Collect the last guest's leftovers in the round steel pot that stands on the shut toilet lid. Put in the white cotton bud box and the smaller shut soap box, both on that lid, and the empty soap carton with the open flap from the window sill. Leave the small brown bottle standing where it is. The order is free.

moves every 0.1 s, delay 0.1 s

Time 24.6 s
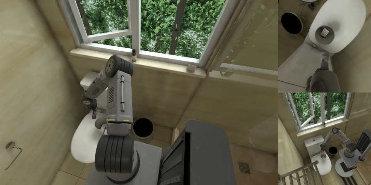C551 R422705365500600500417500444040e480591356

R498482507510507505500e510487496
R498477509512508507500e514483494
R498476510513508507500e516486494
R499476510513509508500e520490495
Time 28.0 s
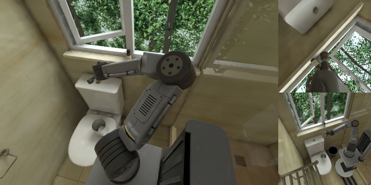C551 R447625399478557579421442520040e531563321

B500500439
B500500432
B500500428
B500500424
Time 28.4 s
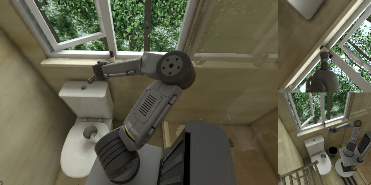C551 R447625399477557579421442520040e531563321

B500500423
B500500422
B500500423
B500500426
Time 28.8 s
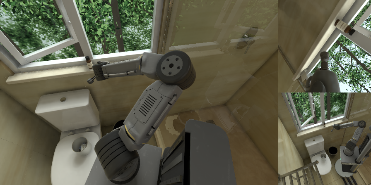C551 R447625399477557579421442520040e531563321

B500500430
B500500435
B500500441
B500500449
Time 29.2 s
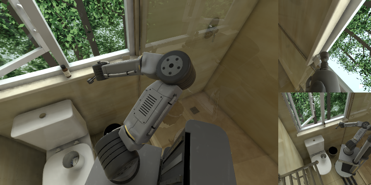C551 R447625399477557579421442520040e531563321

B500500458
B500500468
B500500478
B500500489
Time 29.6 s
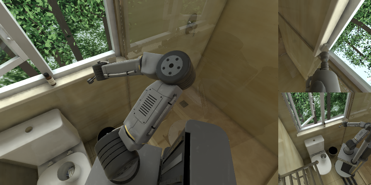C551 R447625399477557579421442520040e530563322

hold
hold
R501499510494500497500 B500500500
R502497521488499495500
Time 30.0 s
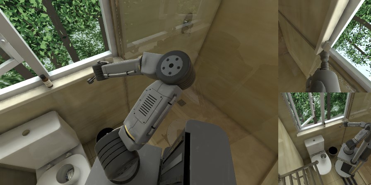C551 R447625399478558578421443520040e528562322

R502495527486498494500
R502495528485498493500
R501496529484498493500
R500498530483498493500
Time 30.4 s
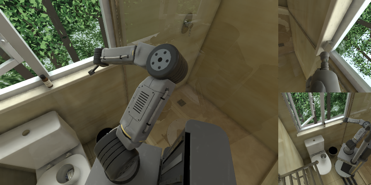C551 R448623411483576563415456530040e520561328

R499499529483498493500
R497500529483497493500
R497501529483497494500
R497502530484498494500
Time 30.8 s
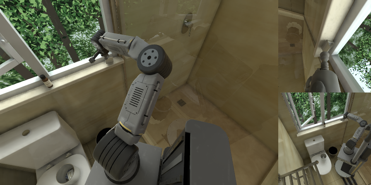C551 R448623424489591540410474536040e511572342

R495503530484498494500
R494506528485498494500
R496514523489498495500
R497520517493499497500
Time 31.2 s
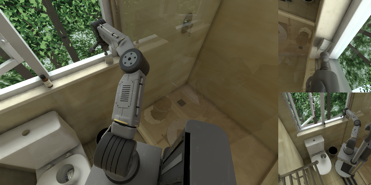C551 R445626436496599517407490536040e490585354

R499523510
R500523503499500499500
R502514500
hold
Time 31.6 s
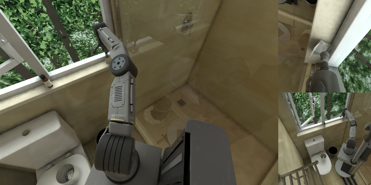C551 R445635440498599511407494536040e485591356

hold
hold
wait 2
R500499501
hold
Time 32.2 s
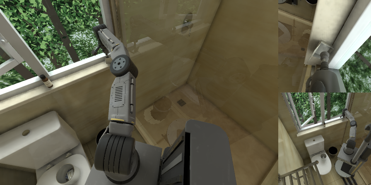C551 R445636440498599512407494536040e485591356

hold
hold
R501508499500500500460
R501515499
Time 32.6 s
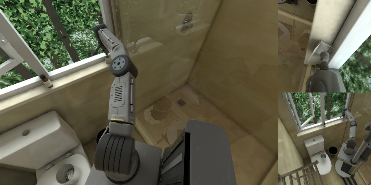C551 R445637440498599512407494536040e486591357

R501516500
R501514501
R500511501
R500508501
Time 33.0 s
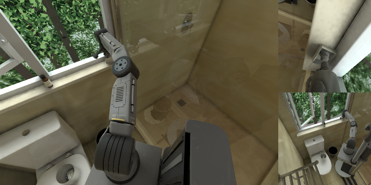C551 R446643440498599512407494536000e487594357

R500504500
R500504500
hold
hold
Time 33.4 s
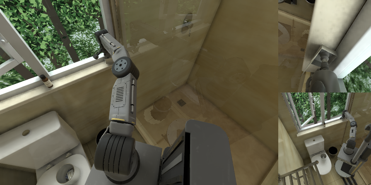C551 R446643440498599511407494536000e487594357

R500495499501500500500
R501484496
R505470489
R509465483
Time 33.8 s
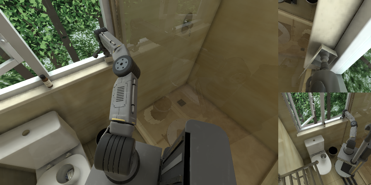C551 R446636438498599512407494536000e490589355

R511470483
R509481485
R505491491
hold
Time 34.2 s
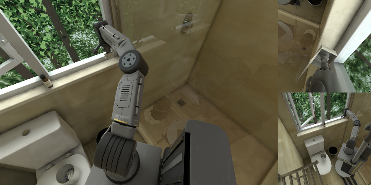C551 R450627432498599513407494536000e497582352

hold
hold
R497498489502498500500
R493496476506496501500e525485487
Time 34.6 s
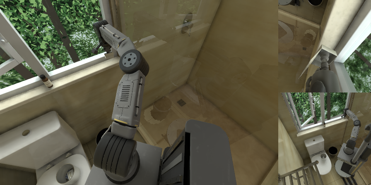C551 R449627430498599513407493535000e499580350

R489495464510493502500
R483495456513490502500
R477496452514490503500
R473498453513490504500
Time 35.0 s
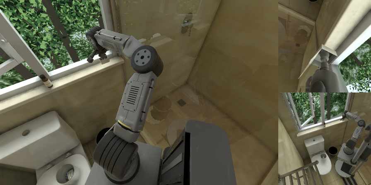C551 R442625412492595532403485521000e512569340

R470501456513489504500e510481480
R466502458513489505500e504485485
R463503462513489506500e497486489
R460504465513489507500e491487492
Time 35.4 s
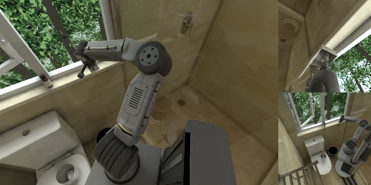C551 R427625394479585548403476501000e513561332

R459505467512490508500e488490496
R460505469511490509500
R462506469511489510500
R463506468511489510500e489506511
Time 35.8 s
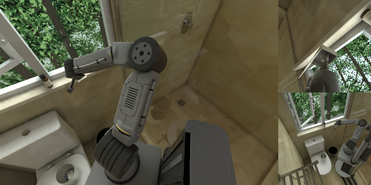C551 R410628379460572557408465480000e507557332

R463506466510489510500
R463507466509489510500
R464507464505489507500
R465508462501489504500
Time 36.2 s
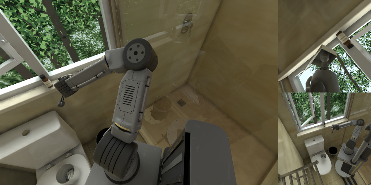C551 R393631364442558557418457461000e501565340

R467509460500489502500
R469510458499489501500e471508511
R472511456498489500500e470506508
R475512455498489499500e470506507
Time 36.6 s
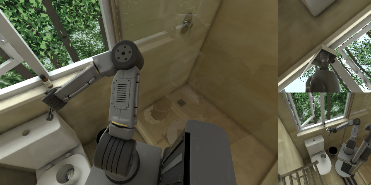C551 R379635345432558546427455449000e489569346

R479512455496489495500e469500501
R483512456493490490500
R487513456493491487500
R490513457493491486500
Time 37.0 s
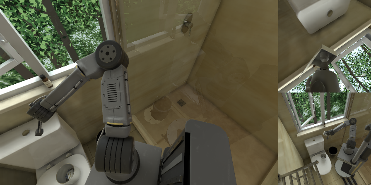C551 R372641326435569530430460442000e474567345

R494513457493491486500
R498514457494491485500
R501514458495491485500
R504515458496491485500
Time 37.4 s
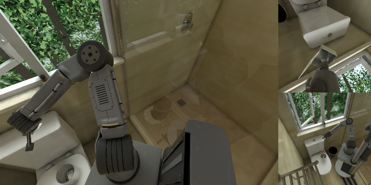C551 R370647307449585515430470435000e462566341

R507515458496491485500
R510516459496491484500
R511521461497491484500
R510526465498491484500
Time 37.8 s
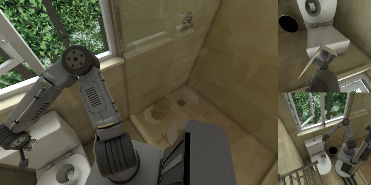C551 R374655288469595505434482427000e448570338

R508532469499491484500
R507538475499491485500e464529494
R505542482499491485500e467534495
R504543489500492486500e471534494
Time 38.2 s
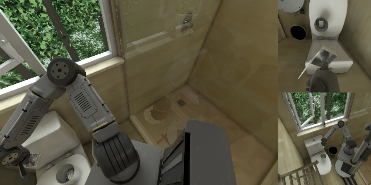C551 R377671277493600500442496418000e433582335

R502537494500495492500
R501527497500498498500
R501514499
R500504500500500500500
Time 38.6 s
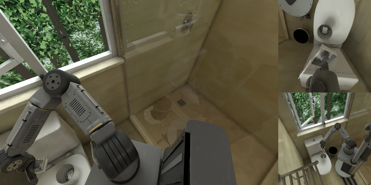C551 R378683275500600500446500416000e427590334

hold
hold
R500500500
R500503500
R500507500e500507500
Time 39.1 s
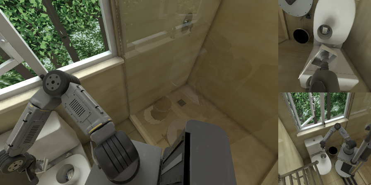C551 R378683275500600500446500416000e426591334

R500512500e501513500
R500516500e501518500
R500520500e500521500
R500525500e499523500
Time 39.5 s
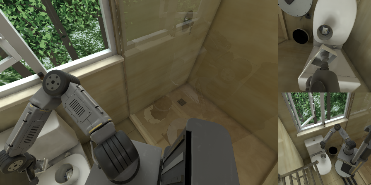C551 R378683275500600500446500416000e426592334

R500528500e498524499
R500525500e499524500
R500522500e500522500
R500520500e500521500
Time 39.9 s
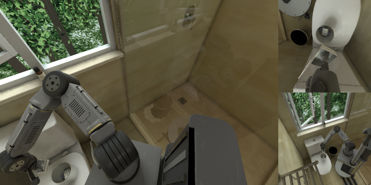C551 R378685275500600500446500416000e426593334

R500519500e500519500
R500518500e500518500
R500518500e500518500
R500518500e500518500
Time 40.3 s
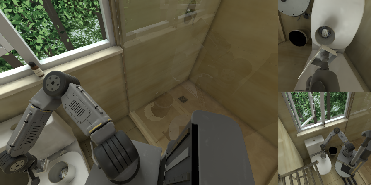C551 R378685275500600500446500416000e426593334

R500518500e500518500
R500518500e500518500
R500517500e500518500
R500517500e500517500
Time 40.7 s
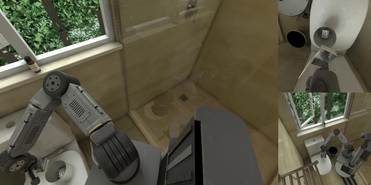C551 R378685275500600500446500416000e426593334

R500517500e500517500
R500517500e500517500
R500517500e500517500
R500516500e500517500
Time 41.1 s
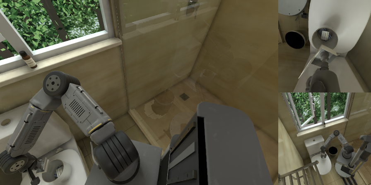C551 R378685275500600500446500416000e426593334

R500516500e500517500
R500517500e500517499
R500520500e500519499
R500519500e500520500
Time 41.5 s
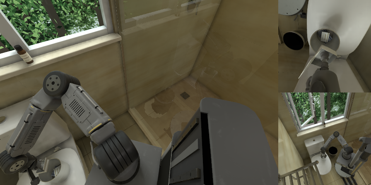C551 R378685275500600500446500416000e426593334

R500516500e501518500
R500511500e502514500
R500506500
hold
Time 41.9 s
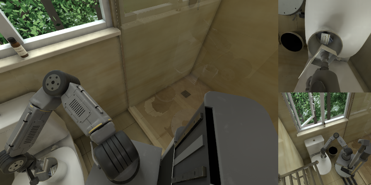C551 R378683275500600500446500416000e427590334

hold
R498506498
R497512496
R497516497
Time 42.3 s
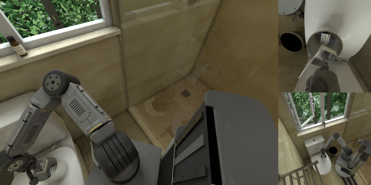C551 R377685275500600500446500416000e425592333

R498518499
R499526499
R500533499
R500537500
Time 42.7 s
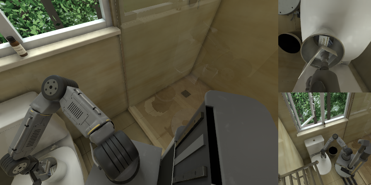C551 R377695274500600500446500416000e421599331

R500536500
R500530501
R500522500
R500515500
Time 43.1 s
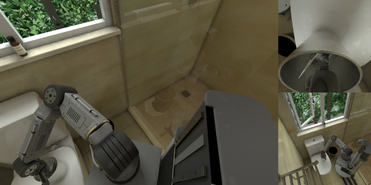C551 R377709274500600500446500416000e418607330

R500510500
R500505500
hold
hold
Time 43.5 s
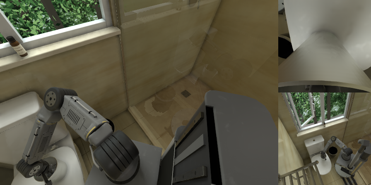C551 R376713274500600500446500416000e418609329

R500501500500500500530
hold
hold
hold
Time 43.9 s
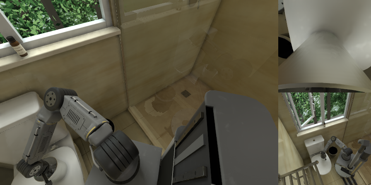C551 R376713274499600500446500416040e418609329

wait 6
R500501500
hold
R499501500
hold
hold
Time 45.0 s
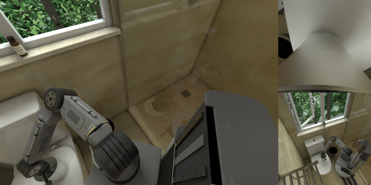C551 R376713274500600500446500416040e418609329

R500490500
R500476500
R500462500
R501453500
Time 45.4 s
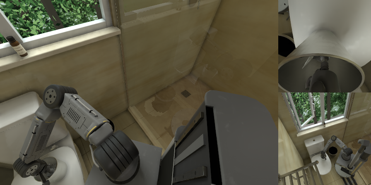C551 R376703274499600500446500416040e420603331

R501448500
R500447500
R499448500
R500450499
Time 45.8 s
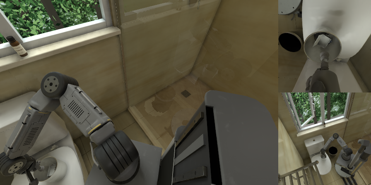C551 R376680274499600500446500416040e426588333

R500460500
R500473500
R500486500
hold
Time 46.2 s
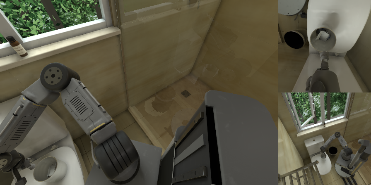C551 R377667274500600500446500416040e430581333

hold
hold
hold
hold
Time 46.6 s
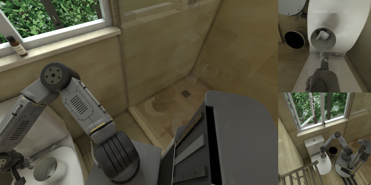C551 R377667274500600500446500416040e431581333

hold
hold
hold
hold
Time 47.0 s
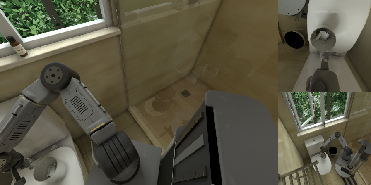C551 R377667274500600500446500416040e430581333

done
